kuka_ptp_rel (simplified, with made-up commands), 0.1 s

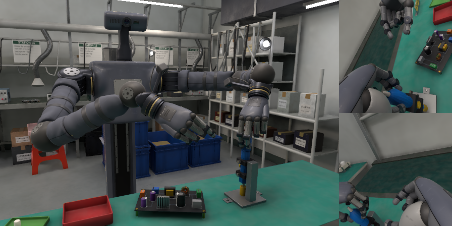R joints 59 18 -49 94 -132 55 -101, 622 84 221, 0 83 -56, 100 -1 0, 18, tips 15 24 125, 15 70 125, 6 44 74, -10 40 66, -22 39 59. L joints 91 50 -85 82 104 -62 -24, 618 225 173, 0 1 -100, -60 80 1, 21, tips 15 -28 124, 24 -65 125, 6 -65 125, -9 -40 62, -21 -39 56. Torso joints 581. Base. Camera 1148 -252 381, -90 39 -18, 40 92 0

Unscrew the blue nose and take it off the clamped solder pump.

R: PTP_REL {A1 0.06, A2 0.00, A3 0.02, A4 0.03, A5 0.02, A6 0.07, A7 0.03}
R: GRIP(18.1)
L: PTP_REL {A1 2.81, A2 0.59, A3 -3.77, A4 3.75, A5 -7.03, A6 1.45, A7 14.86}
L: GRIP(6.4)
L: SET_ring({ring_x 0.0, ring_y -0.1, ring_z -1.7})
